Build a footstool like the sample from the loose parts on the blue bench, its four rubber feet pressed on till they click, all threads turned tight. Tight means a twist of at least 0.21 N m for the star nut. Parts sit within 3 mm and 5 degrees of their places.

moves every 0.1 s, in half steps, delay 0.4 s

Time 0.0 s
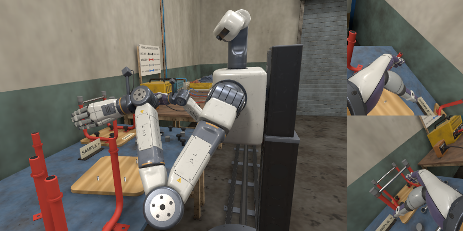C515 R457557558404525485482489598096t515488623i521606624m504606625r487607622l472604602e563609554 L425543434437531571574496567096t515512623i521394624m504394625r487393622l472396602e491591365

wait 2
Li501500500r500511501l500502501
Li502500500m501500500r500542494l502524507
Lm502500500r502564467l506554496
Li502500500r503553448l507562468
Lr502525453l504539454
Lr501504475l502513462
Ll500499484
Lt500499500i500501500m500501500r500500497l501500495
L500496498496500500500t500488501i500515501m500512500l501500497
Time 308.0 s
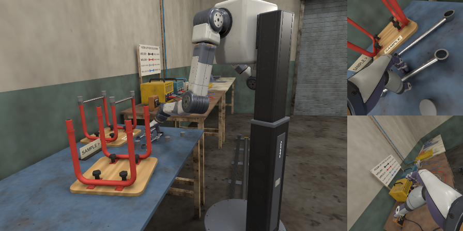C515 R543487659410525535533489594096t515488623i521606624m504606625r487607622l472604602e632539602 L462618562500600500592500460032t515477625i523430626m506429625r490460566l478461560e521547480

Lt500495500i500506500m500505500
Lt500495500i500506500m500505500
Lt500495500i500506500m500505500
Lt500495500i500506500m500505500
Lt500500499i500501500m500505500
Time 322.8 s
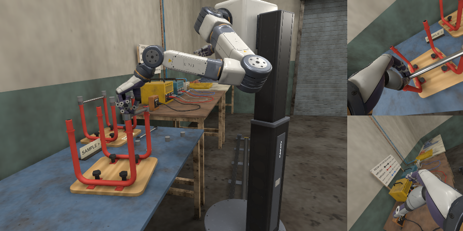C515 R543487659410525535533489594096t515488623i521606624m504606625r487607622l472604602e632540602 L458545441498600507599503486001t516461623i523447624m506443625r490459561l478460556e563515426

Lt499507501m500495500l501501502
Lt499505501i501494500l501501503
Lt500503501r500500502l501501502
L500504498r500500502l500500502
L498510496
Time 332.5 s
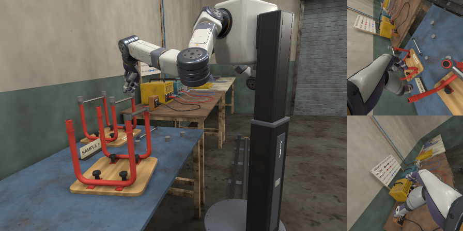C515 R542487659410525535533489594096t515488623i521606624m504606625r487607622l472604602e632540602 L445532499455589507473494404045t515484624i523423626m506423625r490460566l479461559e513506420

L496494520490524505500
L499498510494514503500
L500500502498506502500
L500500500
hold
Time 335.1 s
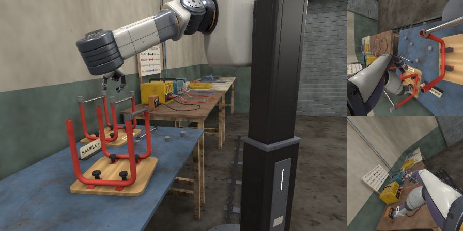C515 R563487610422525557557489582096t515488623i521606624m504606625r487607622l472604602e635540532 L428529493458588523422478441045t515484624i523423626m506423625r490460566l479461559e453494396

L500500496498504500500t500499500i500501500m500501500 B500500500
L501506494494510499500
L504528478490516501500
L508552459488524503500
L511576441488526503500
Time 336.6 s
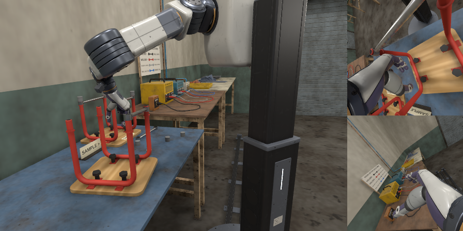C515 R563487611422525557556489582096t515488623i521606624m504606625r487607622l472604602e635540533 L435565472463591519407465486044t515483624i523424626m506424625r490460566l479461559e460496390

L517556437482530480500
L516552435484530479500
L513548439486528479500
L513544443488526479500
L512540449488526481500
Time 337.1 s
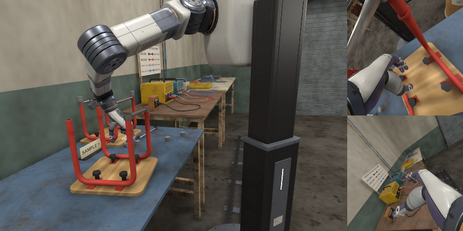C515 R563487611422525557556489582096t515488623i521606624m504606625r487607622l472604602e635540533 L441585456480598509404479520044t515483624i523424626m506424625r490460566l479461559e454493395

L509528465491520485500
L506518480495512492500
L503508492498506496500
hold
hold
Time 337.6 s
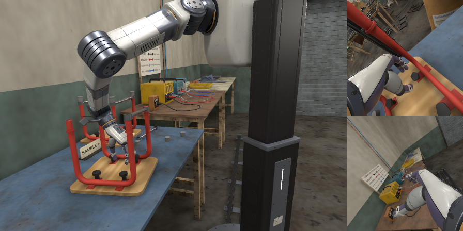C515 R563487611422525557556489582096t515488623i521606624m504606625r487607622l472604602e635540533 L444595442498600501409498542044t515483624i523424626m506424625r490460566l479461559e452497400

hold
L498510502
L498522502
L500534502
L502538502
L502538502
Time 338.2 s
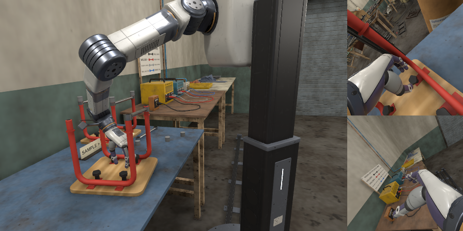C515 R563487611422525557556489582096t515488623i521606624m504606625r487607622l472604602e635540533 L445596441500600500411500545044t515483624i523424626m506424625r490460566l479461559e452498400

L500532502
L500522500
L500514500
L500508500
hold
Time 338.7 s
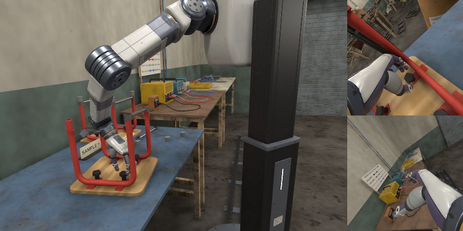C515 R563487611422525557556489582096t515488623i521606624m504606625r487607622l472604602e635540533 L445606442500600500411500545044t515483624i523424626m506424625r490460566l479461559e455506404

hold
Lt500495500i500505500m500505500
hold
Li500505500m500505500
Lt500496500i500506500m500505500
Lt500496500i500505500m500505500
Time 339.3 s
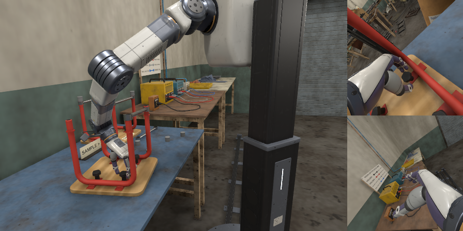C515 R563487611422525557556489582096t515488623i521606624m504606625r487607622l472604602e635540533 L445608442500600500411500545044t515483624i523424626m506424625r490460566l479461559e456508404

Lt500496500i500506500m500505500
Lt500496500i500501500m500505500
Lt500494499i500504499m500503499
Lt502480494i499510497m500509496r500500498l500500498
Lt503467487i498517494m500515492r500500497
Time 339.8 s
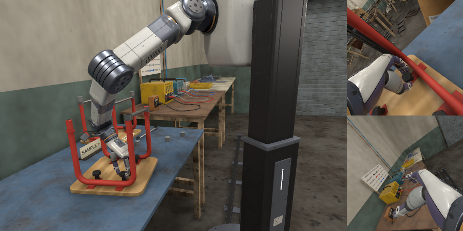C515 R563487611422525557556489582096t515488623i521606624m504606625r487607622l472604602e635540533 L445608442500600500411500545029t515476624i524432626m506432625r490460566l479461559e455508404

L500500500500498502500t504464485i497519493m499518492l501500497
L500500500500486502500t503464485i497520493m499519492r500500497
L500500500500472500500r500500497l501499497
L500502500500462500500t503468487i498518494m500517493
L500502500500460500500t506465485i497519494m500519492r500500497l500500498
L500502502500460500500i497518494r500500497l500500498
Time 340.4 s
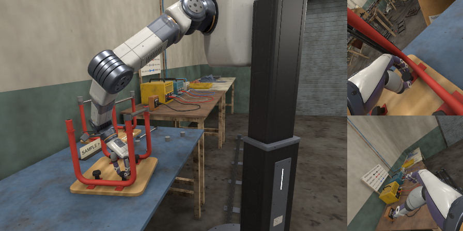C515 R563487611422525557556489582096t515488623i521606624m504606625r487607622l472604602e635540533 L445608441500600500410500544023t516473624i524434625m506434625r490460563l479461557e456508404

L500504502500460500500t510464485m499520491l500500498
L500504502502460500500t512464485i497516494r500499498l500499498
L500504504502458500500
L500502504500458500500t516464485m499521491r499499499l500499499
L500502504500458500500
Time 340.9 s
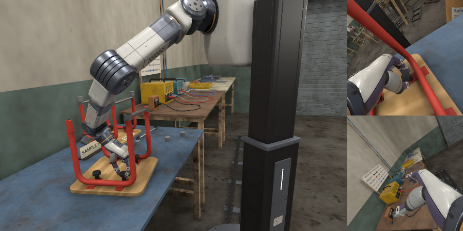C515 R563487610422525557556489582096t515488623i521606624m504606625r487607622l472604602e635540533 L445608441500600499401500513022t509472624i524437625m507433625r491460559l479460553e458508401

L500502504500460502500t517465485i496516494r499499499l500499499
L500502502500460502500
L500502502500458500500i495518493r500499499
L500502500500458500500
L500500498500460500500i495521492m501517492r500498499
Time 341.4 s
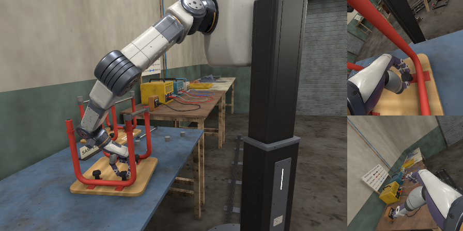C515 R563487610422525557556489582096t515488623i521606624m504606625r487607622l472604602e635540533 L445608441501600499402500479021t510472624i526437625m505433625r490459557l479459552e462509397

L500500498500462500500
L500500498500460500500t504465485
L502500496500460502500
L502500496500460502500t501465485e530496477
L502500498500462500500
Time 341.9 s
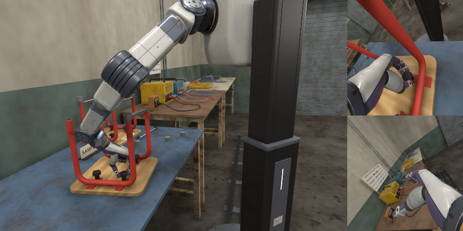C515 R563487611422525557556489582096t515488623i521606624m504606625r487607622l472604602e635540533 L445608442501600499417500444022t520472624i524434626m505436625r490457556l478458551e470510391

L500500498500462500500
L500500498500464500500
L500500498500476500500
Lt501465484i497521492
hold
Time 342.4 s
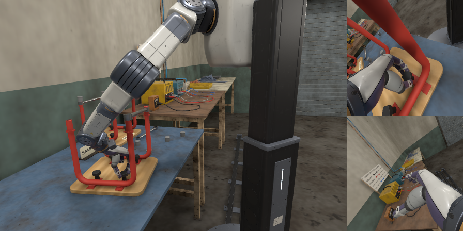C515 R563487611422525557556489582096t515488623i521606624m504606625r487607622l472604602e635540533 L445608442501600499438500421023t520473624i524434626m506436625r490457556l478458551e476509387

Lt500468487i497520493m500515493
Lt498475491i497516495m500511495
Lt499487497i498508498m500506498
Lt501500500i499500500m500501500
Lt501502500i500498500m500499500
Lt501503500i500496500m500497500
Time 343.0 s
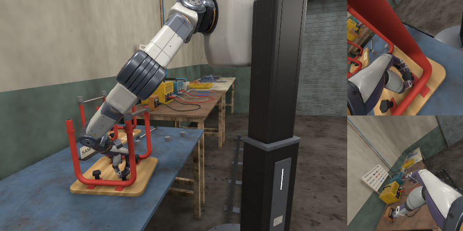C515 R563487611422525557556489582096t515488623i521606624m504606625r487607622l472604602e635540533 L444608442501600499450500413023t519473624i525434626m506435625r490457556l478458551e480510385

Lt500506500i500494500m500494500r500501502l500501501
Lt498505500i499494500m501493500r500502505l501503503
Lt497503500i499497500m501496500r500501504l500502505
Lt497500500r500502506
L502498500500494500500t498509500i500491500m500491500r500501505l500500502
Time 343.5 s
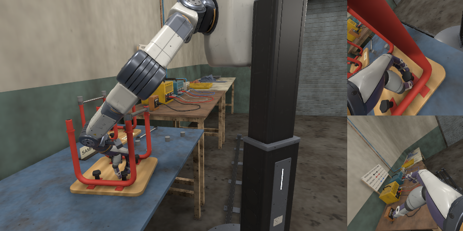C515 R563487611422525557556489582096t515488623i521606624m504606625r487607622l472604602e635540533 L445608441501600499450500413029t519476624i525431626m505432626r490457556l478458551e480510385

L502496500500484500500l501500502
L502494500500474500500t499508500r500500502
L500494500502470502500r500500502
L500494500502468502500l500500502
L500494500500470500500
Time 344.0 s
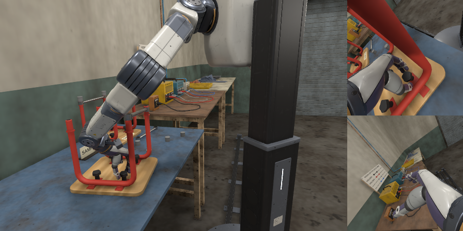C515 R563487611422525557556489582096t515488623i521606624m504606625r487607622l472604602e635540533 L445608441501600499451500413040t516481624i524425626m506425626r490459563l478461556e480510385

L498496502500478500500t500509500i500491500m500491500l500500502
L500498500
Lt500507500
hold
L500500496e494494499
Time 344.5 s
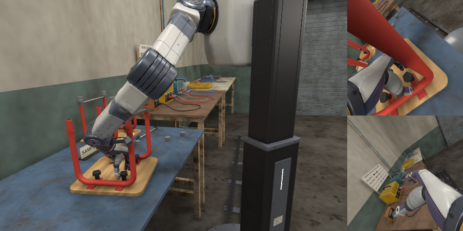C515 R563487611422525557556489582096t515488623i521606624m504606625r487607622l472604602e635540533 L445606441500600500474500403056t515489624i524418626m506418626r490460566l479461558e487509381

L499502488
L498504480
L496508476
L498514482
L499522490
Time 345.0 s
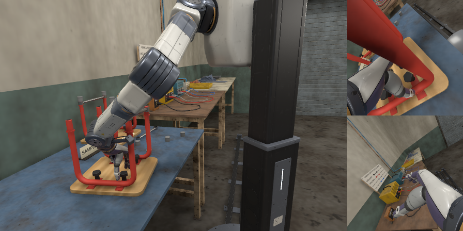C515 R563487611422525557556489582096t515488623i521606624m504606625r487607622l472604602e635540533 L445606441500600500479500402073t515497625i524409626m506409626r490460566l479461559e488509380

L500526498
L500524500
L500516502
hold
hold
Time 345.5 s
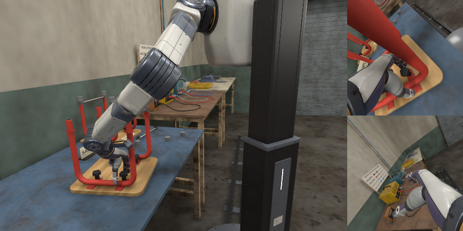C515 R563487611422525557556489582096t515488623i521606624m504606625r487607622l472604602e635539532 L444609437500600500478500402073t515497625i524409626m506409626r490460566l479461559e489510381

hold
Lt500496500i500503500m500505500
hold
Lt500496500
Lt500496500i500503500m500505500
Lt500496500m500505500
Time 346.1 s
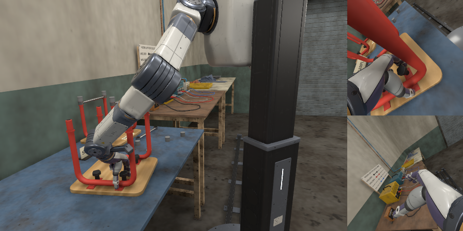C515 R563487611422525557556489582096t515488623i521606624m504606625r487607622l472604602e635539532 L444612437500600500479500402072t515497625i524409626m506410626r490460566l479461559e489512383

Lt500496500i500503500m500505500
Lt500496500i500503500m500505500
Lt500496500i500503500m500505500
Lt500501500i500503500m500506500
L500500500i500504500m500506500
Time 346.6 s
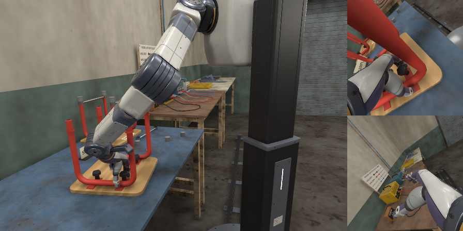C515 R563487611422525557556489582096t515488623i521606624m504606625r487607622l472604602e635539532 L444612437500600500479500402060t515491625i524414626m506417626r490460566l479461559e489512383

Lm500500499
Li500504500
Li500505500
Lt500499500i500500499m500501500
Lt500489499i499505499m500506499r500500499l500500499
Lt501474496i499511498m500513497r500500497l500500498
Lt503460490i498519497m500519494l501500497
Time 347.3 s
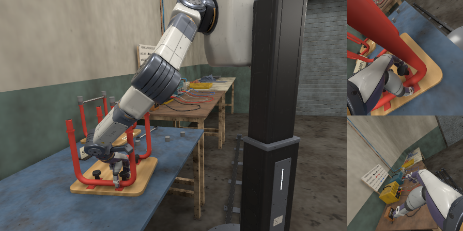C515 R563487611422525557556489582096t515488623i521606624m504606625r487607622l472604602e635539532 L444612437500600500479500402055t515491625i524420626m506422625r490460566l479461559e489512383

Lt503459488i498520496m500520493r500500497l501499497
Lt503457487i498522496m500523493r500500497
Li497521495r500500497l501499498
Lm499523493r500500497l500500498
Lr500500497l500500498
Lm500522492l500500498
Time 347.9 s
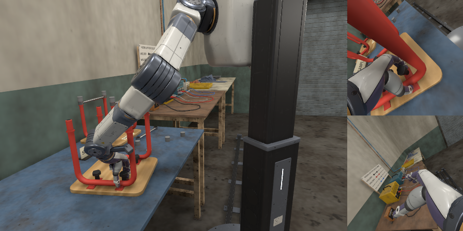C515 R563487611422525557556489582096t515488623i521606624m504606625r487607622l472604602e635539532 L444612437500600500479500402047t516486624i524423625m506424625r490460563l479461557e489512383

Li498519496r500499497l500499498
Lt503458486l500499498
hold
Lr500499499l500499499
hold
Lr499499499
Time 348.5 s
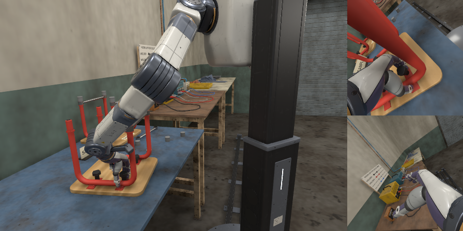C515 R563487611422525557556489582096t515488623i521606624m504606625r487607622l472604602e635539532 L444612437500600499479499402045t515486624i524425625m505426625r490459558l479460553e489512383

Lr499499499
hold
hold
hold
hold
hold
hold
hold
hold
hold
Lt502458486
hold
hold
hold
hold
hold
hold
hold
hold
hold
Li496519496
hold
hold
hold
hold
Lt502458486
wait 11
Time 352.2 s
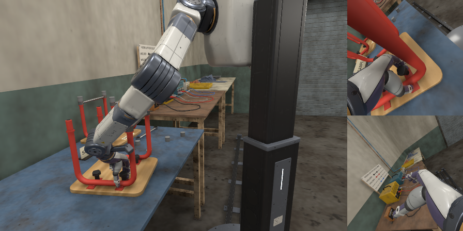C515 R563487611422525557556489582096t515488623i521606624m504606625r487607622l472604602e635539532 L444612437499600499479499402045t515486624i524426625m505426625r490457556l478458551e489512383

Lt501458487
hold
hold
Lt502458486
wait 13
Lm501522492
hold
hold
hold
hold
hold
hold
hold
hold
hold
Lt501462490i497517497m500520493
Lt500482497i499508499m501509497
Lt500501500i500499500m500499500
Lt500502500i500498500m500497500
Lt500504500i500496500m500496500
Lt500510499i499488500m500487500r500502502l500501501
Lt500513499i499482500m501483500r500502506l501502505
Lt500507500i499487500m501489500r500500505l500501503
Lt500501501i500496500r500500503l501502506
Li500502500m500501500r500500502
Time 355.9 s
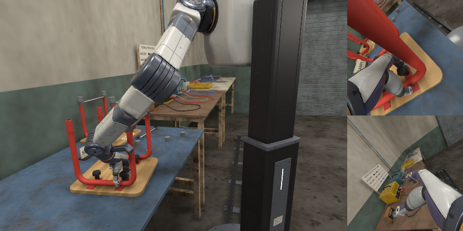C515 R563487611422525557556489582096t515488623i521606624m504606625r487607622l472604602e635539532 L444612437500600500479500402052t515489624i525423625m505423625r490457556l478458551e489512383

Lr500500502
L500492500t500499500r500500502l500500502
L500482500i500501500r500500502
L500472504r500500502
L503470510r500500502
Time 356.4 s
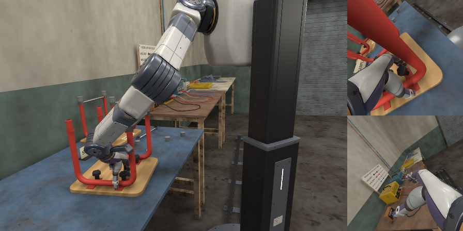C515 R563487611422525557556489582096t515488623i521606624m504606625r487607622l472604602e635539532 L444612437500600500479500402075t515498625i524408625m506409625r490459562l479461557e489512383

L502476518
L504490522r500501501
L502498520
hold
hold
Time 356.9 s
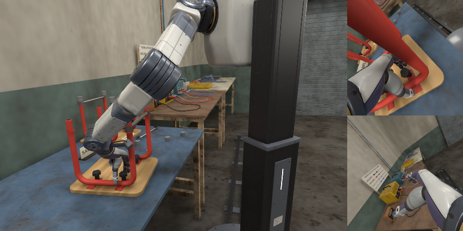C515 R563487611422525557556489582096t515488623i521606624m504606625r487607622l472604602e635539532 L444607438500600500479500402073t515497625i524410625m506409625r490459565l478461559e489509381

Lt500499500i500502500m500502500
Lt500489500i500512500m500512500
hold
Lt500490500i500512500m500512500
Lt500492500i500505500m500505500
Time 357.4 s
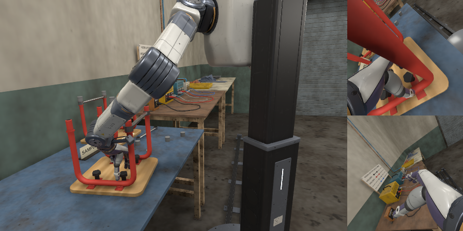C515 R563487611422525557556489582096t515488623i521606624m504606625r487607622l472604602e635539532 L445606441500600500479500402072t515497625i524410625m506409625r490460566l478461559e488509381

Lt500498500i500503500m500504500
Lt500497500
Lt500499500i500502500
Lt501491499i500505499m500505499r500500499l501500499
L500500500500508500500t500498500i500501500m501500500r500500501l501500500
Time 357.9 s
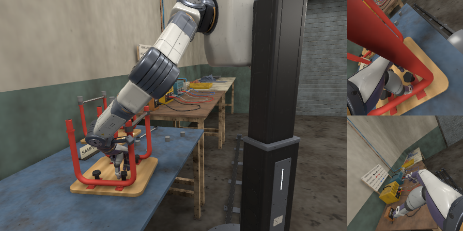C515 R563487611422525557556489582096t515488623i521606624m504606625r487607622l472604602e635539532 L445606441500600500479500402046t515484625i524424625m506423625r490460566l478461559e488509381

L500502500500518500500i500499500m500499500
L498506500500526500500t500503500r500500501l500500501
L500508500500532500500
L500506500500532500500
L500504500500530500500e467498513
L500504500498520498500
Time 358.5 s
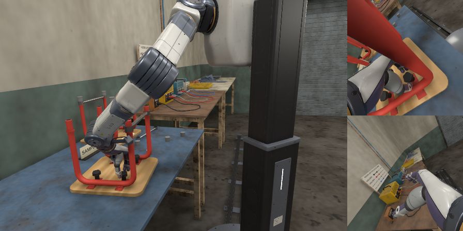C515 R563487611422525557556489582096t515488623i521606624m504606625r487607622l472604602e635539532 L445606441500600500471500404040t515480625i524426625m506425625r490460566l479461559e486509382

hold
L500500500500502500500
Lt500497500i500502500m500502500
Lt500494500i500505500m500505500
hold
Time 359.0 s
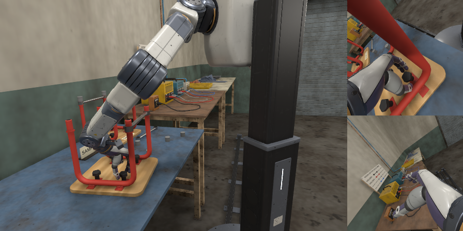C515 R563487611422525557556489582096t515488623i521606624m504606625r487607622l472604602e635540533 L445608441500600500450500414042t515482624i524425625m506425625r490460566l479461560e480509385

Lt500496500i500505500m500505500
Lt500496500i500505500m500505500
Li500505500m500505500
Lt500501500i500505500m500505500
Lt500498500i500501500m500501500
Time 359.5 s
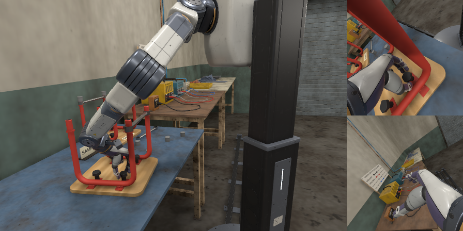C515 R563487611422525557556489582096t515488623i521606624m504606625r487607622l472604602e635540533 L445608441500600500449500414033t515477624i524429625m506429625r490460566l479461560e480509385

Lt501482496i499508498m500507497r500500498l500500498
Lt503468489i498514495m500513494r500500497l501500497
Lt504462484i497518493m499517492
Lr500500497l501499497
Lt504463484i497520493m499519492r500500497
Ll500500498
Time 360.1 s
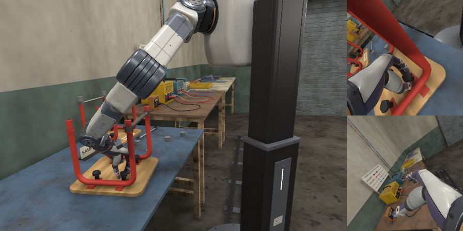C515 R563487611422525557556489582096t515488623i521606624m504606625r487607622l472604602e635540533 L445608441500600500449500414026t515475625i524434626m506434625r490460566l479461559e480509385

Lr500500497l500500498
hold
Lr500499497l500499498
hold
L500500502500524500500
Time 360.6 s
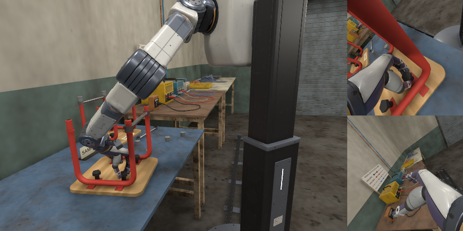C515 R563487611422525557556489582096t515488623i521606624m504606625r487607622l472604602e635540533 L445608441500600500449500414023t516473624i523434625m506434625r490460561l479460555e480509385

L500500502500558500500r500499498l500499498
L500500502500582500500
L500500500500588498500
L500500500500588498500
L500500500498588500500m500518492r500498499
L500500500498574500500
L500500500500556500500
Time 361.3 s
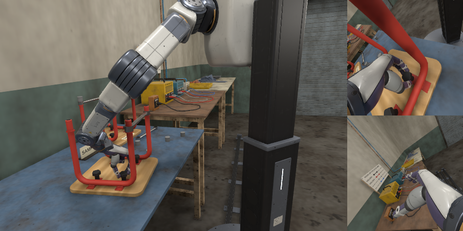C515 R563487611422525557556489582096t515488623i521606624m504606625r487607622l472604602e635540533 L445608441500600500419500441023t516473624i523434625m506435625r490459557l478459551e469509391

L500500498500542500500
L500502498500538500500
L500502498498536500500t501463484
L500502498498536500500
L500502498500538500500
